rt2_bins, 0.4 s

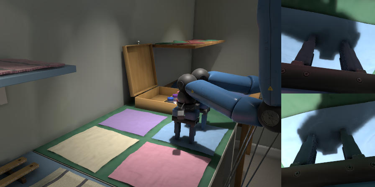R 322 -14 13, 0 0 -100, -100 -3 0, 50. L 318 130 13, 0 0 -100, 100 2 0, 50. Base. Camera 5 877 426, 55 -79 -27, -82 -57 -1

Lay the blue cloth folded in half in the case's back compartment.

0 128 128 127 128 128 128 133 128 128 128 128 128 128 138 128 128 128
